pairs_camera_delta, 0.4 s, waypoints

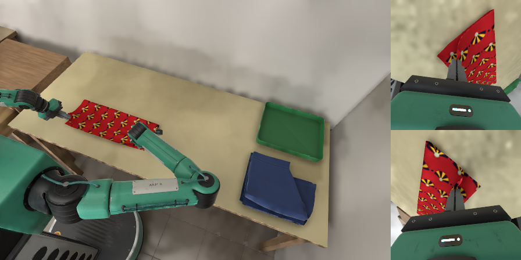R -284 43 1100, -22 15 96, 32 95 -7, 2. L -692 -71 1155, 37 33 87, 81 -58 -13, 2. Base. Camera 1006, 4 -55 -84

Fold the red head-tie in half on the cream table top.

R: position x=-2 y=+22 z=+20 rotation rx=+3.3 ry=-1.6 rz=-1.7 grip=-2 | L: position x=-6 y=+21 z=+20 rotation rx=+2.1 ry=+3.5 rz=+0.7 grip=-1 | base forward=+0 left=+0 turn_left=+0.0
